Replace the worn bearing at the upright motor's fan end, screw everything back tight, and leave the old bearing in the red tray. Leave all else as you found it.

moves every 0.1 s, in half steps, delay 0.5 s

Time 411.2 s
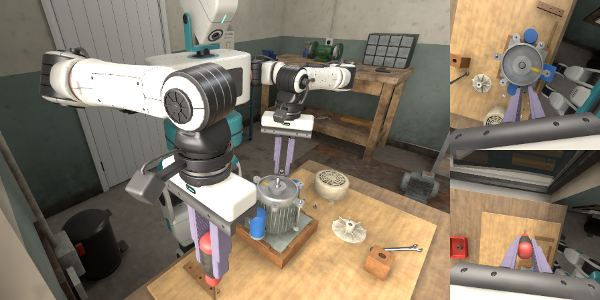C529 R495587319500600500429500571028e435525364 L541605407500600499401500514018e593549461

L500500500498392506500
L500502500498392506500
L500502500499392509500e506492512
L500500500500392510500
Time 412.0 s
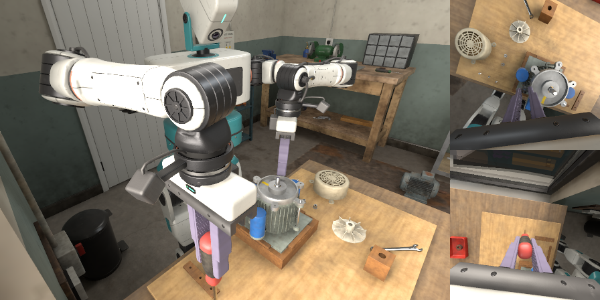C529 R495587319500600500429500571028e435525364 L540605407497600493495493400018e595547464

L500500500501392513500
L500500500501392513500
L500502500501392516500e503498507
L500502500503394517500
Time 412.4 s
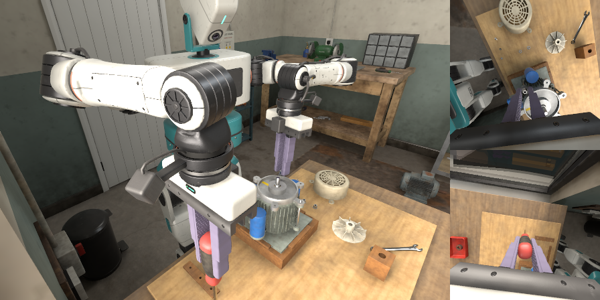C529 R495587319500600500429500571028e435525364 L541605407496599490570495428018e596546466

L500500500502394518500
L500500500502392518500e505494511
L500500500502394518500
L500500500502394518500
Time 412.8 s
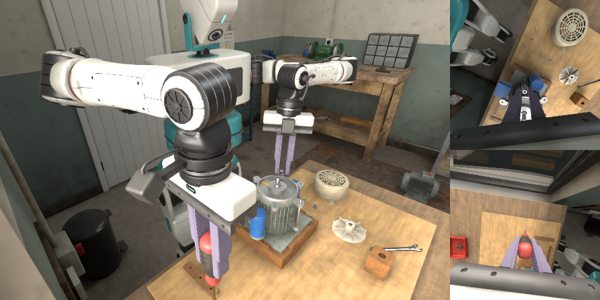C529 R495587319500600500429500571028e435525364 L541605407496599487600505503018e597546468

L499500502503394520500
L500500500504394522500
L500500500504394522500e505496511
L500500500503418517491
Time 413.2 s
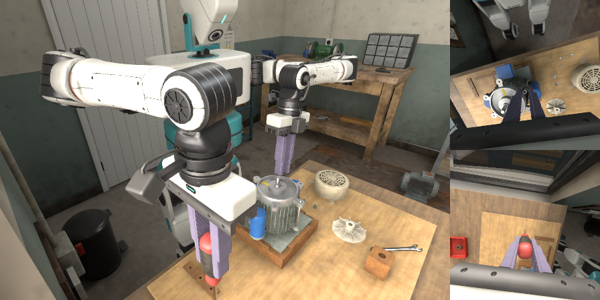C529 R495587319500600500429500571028e435525364 L541605407494598484565516575018e598545470

L500500500501462508500
hold
L500500500500500500500
hold
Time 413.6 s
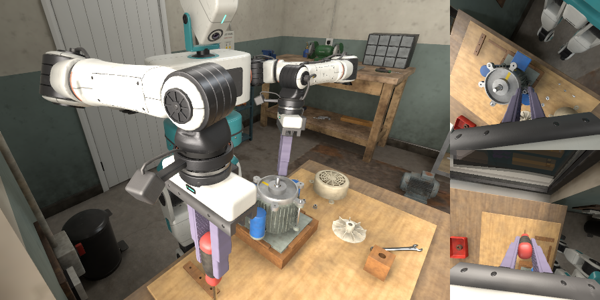C529 R495587319500600500429500570028e435525364 L541605407493598481487518598018e599545472

hold
L500500500497524493497
L500500500493566485500
L500500500492596480500
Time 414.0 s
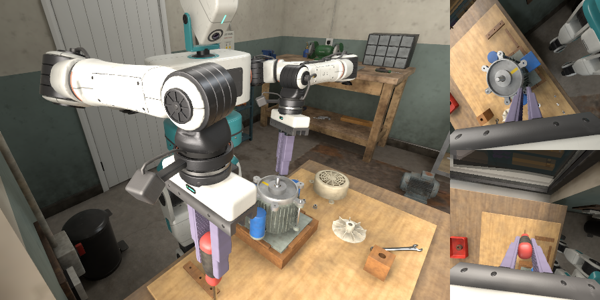C529 R495587319500600500429500571028e435525364 L541605407492598481470516594011e600545473

L500500500492604480500e500500500
L500500500492606480500
L500500500491606479500
L500500500491606479500
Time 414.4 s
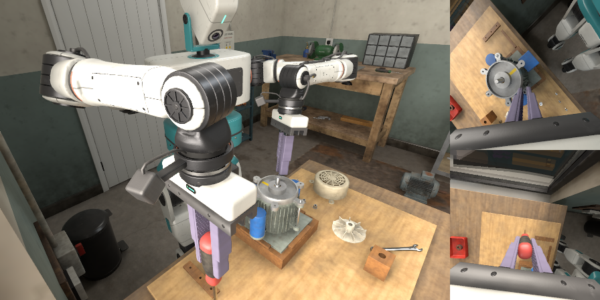C529 R495587319500600500429500571028e435525364 L540605407493598480494519598010e599545472

L500502500492606477500e500498500
L500502500492606477500
L500502500492606480500
L500502500492606480500
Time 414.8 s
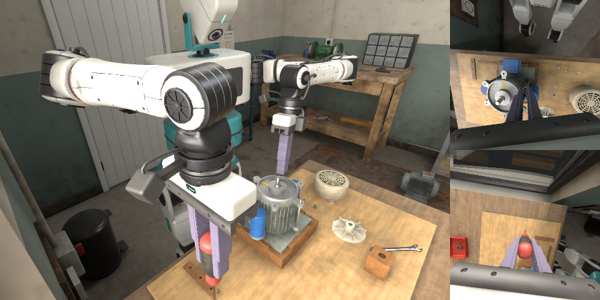C529 R495587319500600500429500570028e435525364 L540605407493598481569519570010e600546472

L500502500492606480500e498498499
L500500500493606478500
L500500500492606477500
L500500500491606479500
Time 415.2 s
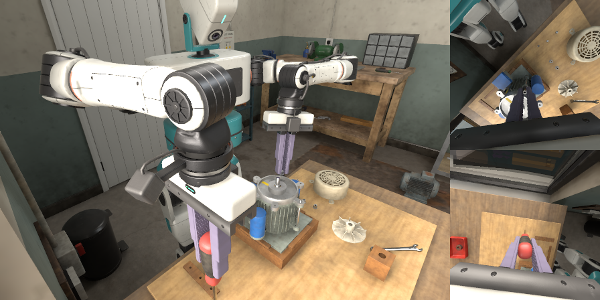C529 R495587319500600500429500571028e435525364 L540605407493598480600507496010e599546472

L500500500491606479500
L501500498491606479500e498498499
L501500498492606477500
L501500498491606479500
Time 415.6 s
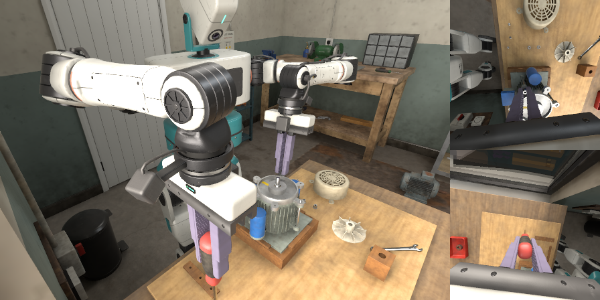C529 R495587319500600500429500571028e435525364 L540605407493598481565490425010e599547472

L501500498491606479500
L501500498491606479500e502494504
L501500498491606479500
L501500498491604479500
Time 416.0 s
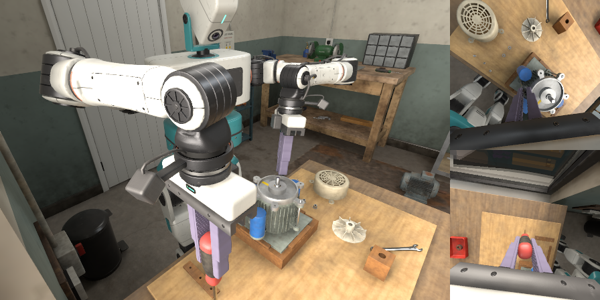C529 R495587319500600500429500570028e435525364 L540605407493598481489481403010e599547472

L501500498491604479500
L501502498491606479500
L500502500491606479500e502498504
L500502500493582485500
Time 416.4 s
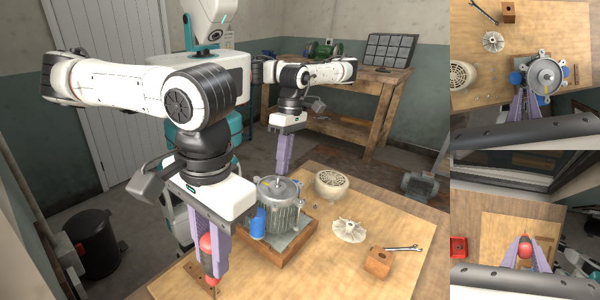C529 R495587319500600500429500571028e435525364 L540605407493598481419483444010e599547472

L500500500497540493500
hold
hold
L501500498500498500509
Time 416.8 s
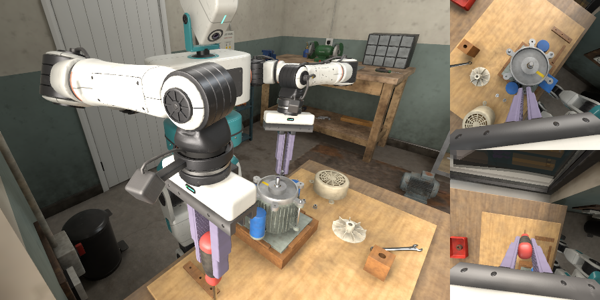C529 R495587319500600500429500570028e435525364 L540605407493598480402497521010e599547472

hold
hold
hold
L499500502500494500500
L499500502503456510500
